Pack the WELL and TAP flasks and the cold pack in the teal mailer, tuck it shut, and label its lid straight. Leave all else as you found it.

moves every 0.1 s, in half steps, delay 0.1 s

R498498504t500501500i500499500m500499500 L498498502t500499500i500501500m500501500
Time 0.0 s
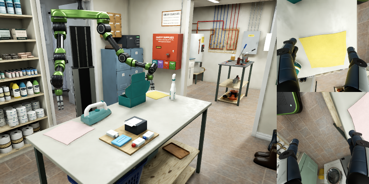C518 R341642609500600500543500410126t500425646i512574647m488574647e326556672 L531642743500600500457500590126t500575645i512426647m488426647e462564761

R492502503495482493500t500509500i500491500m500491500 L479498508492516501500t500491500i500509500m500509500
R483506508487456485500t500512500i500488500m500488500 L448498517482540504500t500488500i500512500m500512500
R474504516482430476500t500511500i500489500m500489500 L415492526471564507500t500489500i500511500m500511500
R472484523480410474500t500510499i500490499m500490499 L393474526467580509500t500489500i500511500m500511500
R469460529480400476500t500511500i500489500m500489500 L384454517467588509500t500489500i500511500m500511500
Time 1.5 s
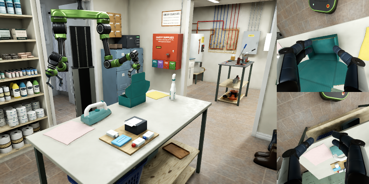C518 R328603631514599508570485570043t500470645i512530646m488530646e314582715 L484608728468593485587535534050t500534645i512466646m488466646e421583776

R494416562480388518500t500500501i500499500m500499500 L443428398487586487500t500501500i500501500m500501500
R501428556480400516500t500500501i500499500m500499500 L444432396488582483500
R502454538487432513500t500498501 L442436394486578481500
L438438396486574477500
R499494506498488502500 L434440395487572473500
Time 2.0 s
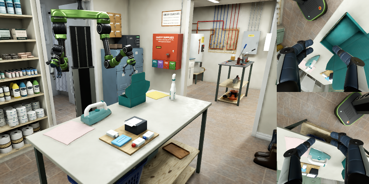C518 R328590640499600500517500598039t500471646i512528646m488528646e312584725 L472594707474596495594524477050t500534645i512467646m488467646e422582769

L427442397487568469500
Ri500501500m500501500 L423442400485566462500
R498498502 L421438406482562456500
L416434416479560450500
L420436430479552450500
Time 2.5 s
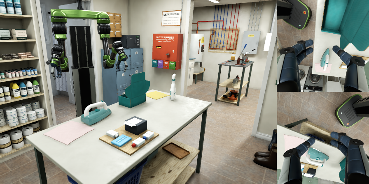C518 R328590640500600500516500599040t500471646i512528646m488528646e312584725 L458582686499600492575495435050t500535645i512467646m488467646e417582763

L444456456483536464500
L472476479
hold
hold
hold
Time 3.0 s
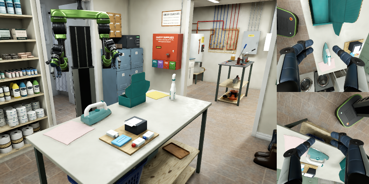C518 R327590640500600500516500599040t500471646i512528646m488528646e312584725 L451576680513598484562479425050t500535645i512467646m488467646e414582764

hold
hold
hold
R497498506 L497498506
hold
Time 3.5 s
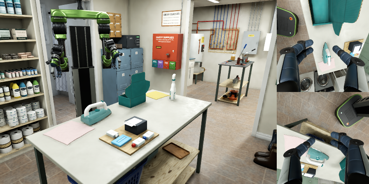C518 R327590640500600500516500599040t500471646i512528646m488528646e312584725 L451576680513598484562479425050t500535645i512467646m488467646e414582764

hold
R500498504
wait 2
B502501501
B509507508
B521516518
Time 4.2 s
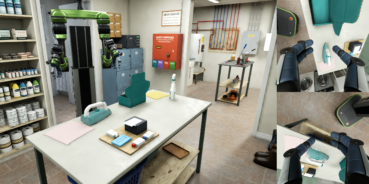C518 R329590640500600500515500599040t500471646i512528646m488528646e313584725 L452576680513598484563479425050t500535645i512467646m488467646e415582764

B533526529
B542533536
B545536539
B544534538
B537529533
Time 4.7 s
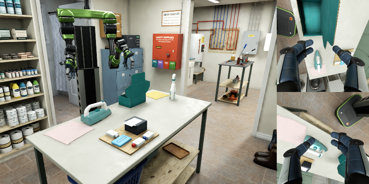C518 R371590627499600500503500600040t500471646i512528646m488528646e343584710 L489577682514598486572480433050t500535645i512467646m488467646e440582762

B527521524
B513510512
hold
hold
hold
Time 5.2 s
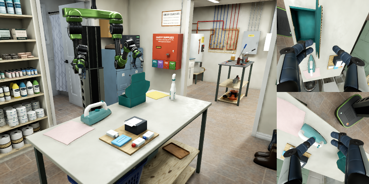C518 R383590625500600500499500600040t500471646i512528646m488528646e354584707 L498576686516598486574479436050t500535645i512467646m488467646e448582762

hold
hold
hold
hold
hold
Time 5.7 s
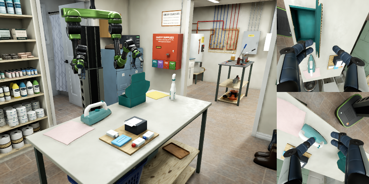C518 R385590624499600500499500600040t500471646i512528646m488528646e354584706 L500577684515598486574480436050t500535645i512467646m488467646e448582762

hold
hold
hold
hold
L512524503t500498500i500502500m500502500
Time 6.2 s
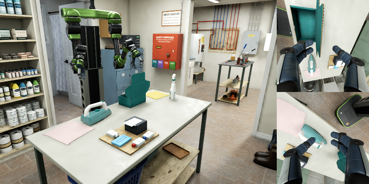C518 R384590624500600500499500600040t500471646i512528646m488528646e354584706 L499576685516598486574479436050t500535645i512467646m488467646e448582762

L517548508500498500500t500495500i500505500m500505500
L515564509
L507566509i500502500m500502500
L502562504t500491498i500507499m500507499
L500556502t500497500i500502500m500502500
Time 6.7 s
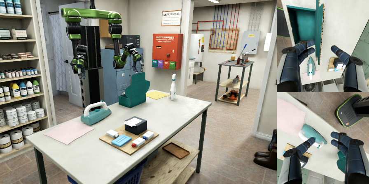C518 R384590625500600500499500600040t500471646i512528646m488528646e354584706 L501588685515598487575480437039t500528645i512472646m488472646e445584768

L500548502t500501500i500500501m500500501
L500542502i500498501m500498501
L500528502i500498500m500498500
hold
hold
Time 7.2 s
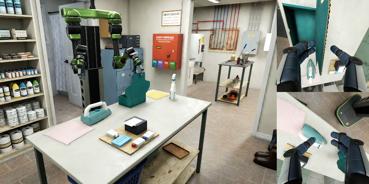C518 R384590624500600500499500600040t500471646i512528646m488528646e354584706 L501596685516598487575479437040t500529645i512472647m488472647e443584772

hold
hold
Lt500497500i500504500m500504500
Lt500496500i500505500m500505500
Li500505500m500505500
Lt500496500i500505500m500505500
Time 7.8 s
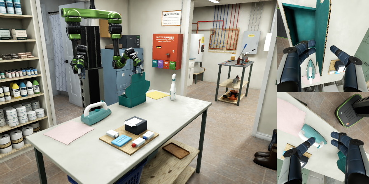C518 R384590624500600500499500600040t500471646i512528646m488528646e354584706 L501596685516598487575479437034t500526645i512475647m488475647e443584772

Lt500496500i500505500m500505500
Lt500496500i500505500m500505500
Lt500496500i500505500m500505500
Lt500496500i500505500m500505500
Lt500496500i500505500m500505500
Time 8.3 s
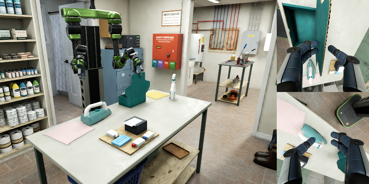C518 R384590624500600500499500600040t500471646i512528646m488528646e354584706 L501596685516598487575479437021t500521645i512482647m488482647e443584772

Lt500496500i500505500m500505500
Lt500496500i500505500m500505500
Lt500496501i500505500m500505500
Lt500496501i500505500m500505500
Lt500496500i500505500m500505500
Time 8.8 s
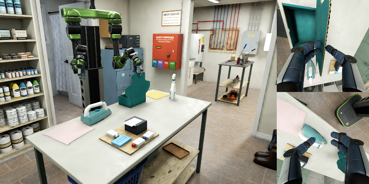C518 R384590624500600500499500600040t500471646i512528646m488528646e354584706 L501596685516598487575479437008t500515645i512489647m488489647e443584772

Lt500494500i500505500m500505500
Lt500494500i500505500m500505500
L500496502t500499499i500501499m500501499
L500486502t500492495i500507496m500507496
L500470502t500485491i500513493m500513493
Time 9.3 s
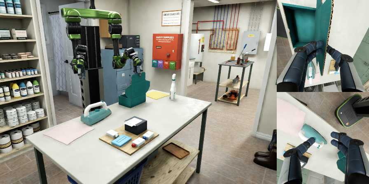C518 R384590624500600500499500600040t500471646i512528646m488528646e354584706 L501596685516598487575479437001t500511646i512493647m488493647e444584772

L500454502t500480489i500516492m500516492
L498442502
L498432502t500482491
L498424502t500483491
L492416495500500498500
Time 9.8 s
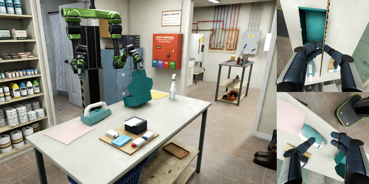C518 R384590624500600500499500600040t500471646i512528646m488528646e354584706 L501586685516598486575479437000t500508644i512494646m488494646e446583766

L485412489498498498500
L470410479495500493500
L457410470491502491500
L443414466487506489500
L435416464485508489500
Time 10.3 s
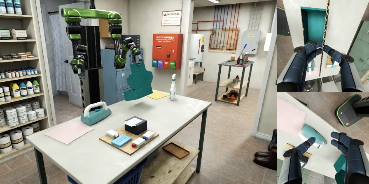C518 R384590624500600500499500600040t500471646i512528646m488528646e354584706 L497568681519597483574474438000t500508644i512494646m488494646e449581755

L427422463485512489500
L423428463487514491500
L417436462489518493500
L415442462490520495500
L411448459494520499500t500484493i500516492m500516492
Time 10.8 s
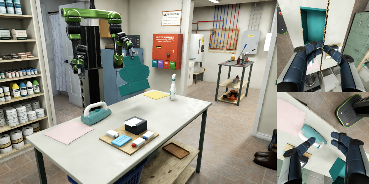C518 R384590624500600500499500600040t500471646i512528646m488528646e354584706 L482553673524593472566463434000t500508644i512494646m488494646e446578747

L409452459500520502500
L408458457508522505500
L406462457515522507500
L404464457523522512500
L407464461527520515500
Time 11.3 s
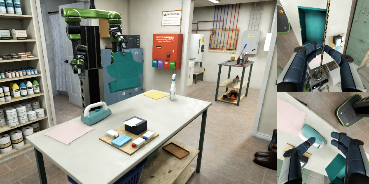C518 R384590624500600500499500600040t500471646i512528646m488528646e354584706 L463544663518594473556467424000t500508644i512494646m488494646e440571732

L434472476521516510500
L465484491
hold
hold
hold
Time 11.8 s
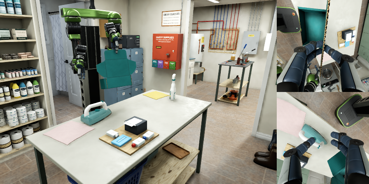C518 R384590624500600500499500600040t500471646i512528646m488528646e354584706 L452540659511598483550479416000t500508644i512494646m488494646e438566724

hold
L500498502
hold
L500498500
R500498504
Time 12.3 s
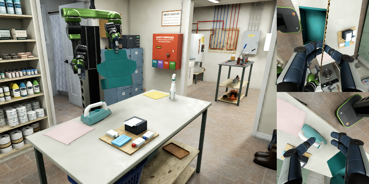C518 R384590624500600500499500600040t500471646i512528646m488528646e354584706 L452540659511598482550479416000t500508644i512494646m488494646e438566724

hold
hold
hold
hold
hold
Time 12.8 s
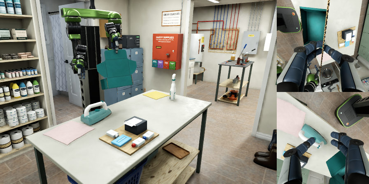C518 R384590624500600500499500600040t500471646i512528646m488528646e354584706 L452540659511598482550479416000t500508644i512494646m488494646e438566724

B500498501
Lt500484492m500517491 B499495502
B498492504
B498488506
B498484508
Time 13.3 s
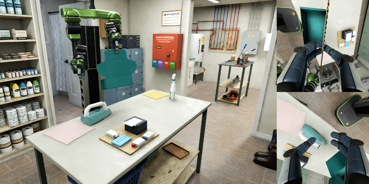C518 R383590624500600500498500600040t500471646i512528646m488528646e352584704 L451540659511598482551479417000t500508644i512494646m488494646e435566723

B497480510
B496477511
L498498502 B496474513
B496470515
B495467516
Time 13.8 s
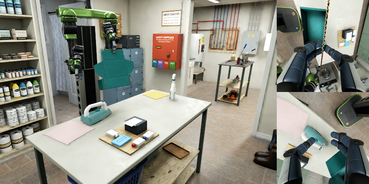C518 R378590619500600500494500600040t500471646i512528646m488528646e343584697 L445540656512598483554479419000t500508644i512494646m488494646e426566720

B494464518
B494461519
B494457521
B493454522
B493452524
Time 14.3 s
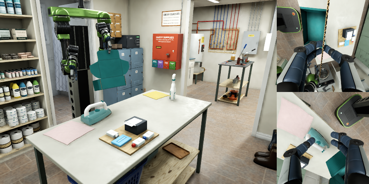C518 R371590609500600500487500599040t500471646i512528646m488528646e330584685 L435540651513598483560479422000t500508644i512494646m488494646e411566713

B492450525
B492447526
B492444528
B492442529
B492440530
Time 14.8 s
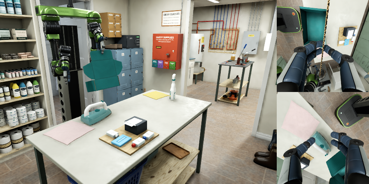C518 R361590596500600500478500598040t500471646i512528646m488528646e313584667 L421540644514598485567479428000t500508644i512494646m488494646e391566703

B491438530
B491436531
B491434532
B491433534
B490431534
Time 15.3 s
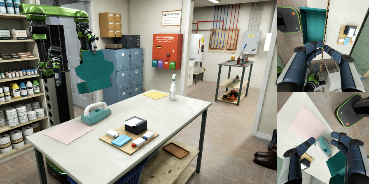C518 R351590579500600500467500595040t500471646i512528646m488528646e296584644 L405540633516598486574479436000t500508644i512494646m488494646e369566688

Lt500485493i500517491 B490430534
B491429534
B491429535
B490429536
B490428536
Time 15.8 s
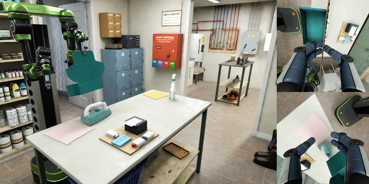C518 R343590558500600500456500590040t500471646i512528646m488528646e279584616 L390540618518598489581479446000t500508644i512494646m488494646e347566669

B490428536
B490428535
B490428535
B491428535
B491429536
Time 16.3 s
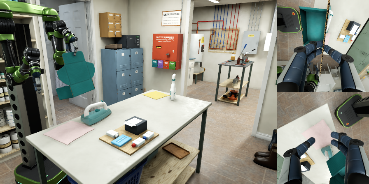C518 R337590537500600500445500584040t500471646i512528646m488528646e267584586 L376540603519598491588479457000t500508644i512494646m488494646e327566647

B490430535
B490430534
B490431533
B491433533
B491435533
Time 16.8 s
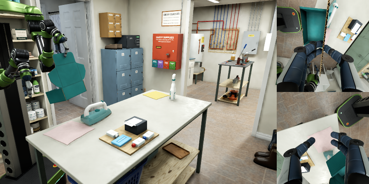C518 R334590515500600500435500576040t500471646i512528646m488528646e258584556 L364540585520598493592479468000t500508644i512494646m488494646e310566624

B491436532
B491438531
B492440529
B492442528
B492444527
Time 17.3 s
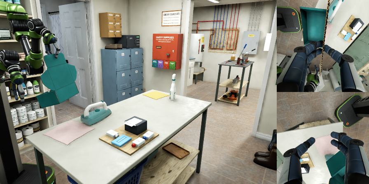C518 R333590496500600500427500569040t500471646i512528646m488528646e254584528 L356540568520598496595479478000t500508644i512494646m488494646e298566601

B492447527
B493449525
B493452524
B493455522
B494458521
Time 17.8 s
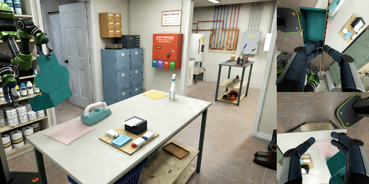C518 R335590480500600500421500562040t500471646i512528646m488528646e252584505 L350540554521598497597479487000t500508644i512494646m488494646e290566582

B494461519
B495464518
B495467516
B496470515
B495474513
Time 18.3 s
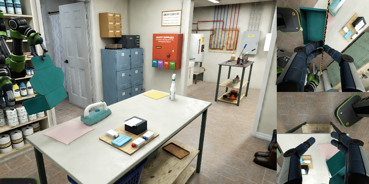C518 R337590468500600500417500556040t500471646i512528646m488528646e253584489 L347540544521598499598479493000t500508644i512494646m488494646e286566568

Lt500486493m500518490 B496478511
B497481509
B498484508
B498488506
B498492504
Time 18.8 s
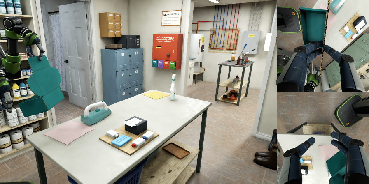C518 R338590462500600500415500553040t500471646i512528646m488528646e253584481 L346540538521598500598479497000t500509644i512494646m488494646e284566561

B499495502
hold
B501498502
B502495503
B503491504
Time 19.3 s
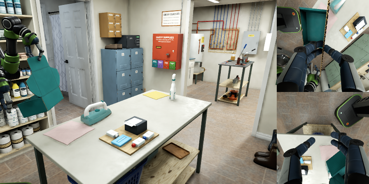C518 R338590461500600500415500553040t500471646i512528646m488528646e254584479 L346540537521598500598479497000t500509644i512494646m488494646e284566559

B503488505
B504485507
B505481509
B506478511
B507476512
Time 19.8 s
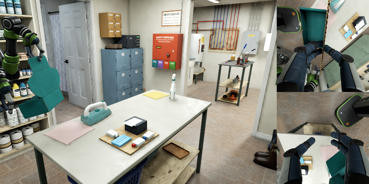C518 R342590457500600500414500551040t500471646i512528646m488528646e258584472 L348540533521598500598479500000t500509644i512494646m488494646e286566553

B508473513
B509470514
B509467516
B510464518
B511461519
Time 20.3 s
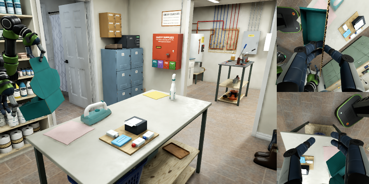C518 R352590449500600500411500546040t500471646i512528646m488528646e267584459 L354540525521598501598479505000t500509644i512494646m488494646e290566541

B512458520
B513456521
B513454522
B514451523
B515449525
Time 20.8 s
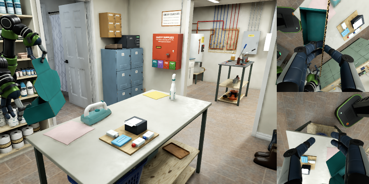C518 R365590437500600500408500540040t500471646i512528646m488528646e280584440 L362540513521598503597479512000t500509644i512494646m488494646e298566524

B516447526
B516445527
B517442528
B518440529
B518439529
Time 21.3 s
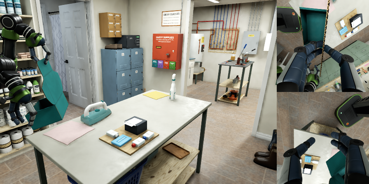C518 R384590424500600500405500531040t500471646i512528646m488528646e300584419 L373540499520598505595479521000t500509644i512494646m488494646e309566504

B519438530
B519436531
B520435532
B520433532
B521432533
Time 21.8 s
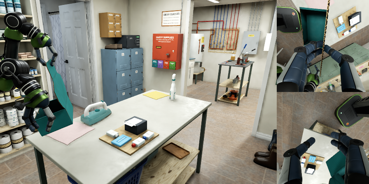C518 R408590411500600500402500520040t500471646i512528646m488528646e325584396 L389540485520598507593479532000t500509644i512494646m488494646e324566482

B520431533
B521431534
B521430534
B522429534
B521429534
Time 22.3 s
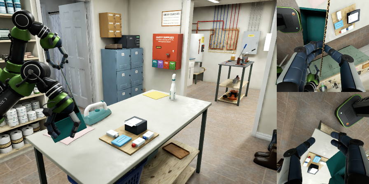C518 R435590400500600500400500508040t500471646i512528646m488528646e354584375 L407540471519598509588479542000t500509644i512494646m488494646e343566460

B522429535
B522428535
B522428535
B521429534
B521429534
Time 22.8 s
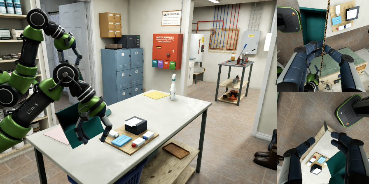C518 R464590392500600500400500496040t500471646i512528646m488528646e387584358 L428540459517598512582479553000t500509644i512494646m488494646e366566441

B521429534
B521430534
B521431534
B521431533
B521432533
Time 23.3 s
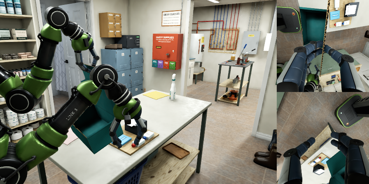C518 R493590387500600500401500484040t500471646i512528646m488528646e421584344 L449540450516598514575479563000t500509644i512494646m488494646e390566424

B520434532
B520435532
Lt500486494i500518491 B519436531
B519438530
B518440529
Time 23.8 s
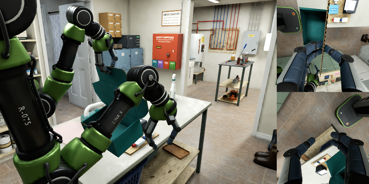C518 R521590387500600500404500472040t500471646i512528646m488528646e454584336 L470540444514598515568479571000t500509644i512495646m488494646e413566412

B517441528
B516442528
B516445527
B516447526
B515449524
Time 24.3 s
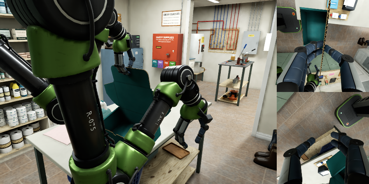C518 R545590389500600500407500463040t500471646i512528646m488528646e483584332 L489540440513598517560479577000t500509645i512495646m488495646e435566403

B514451523
B513454522
B513457521
B512459520
B511462519
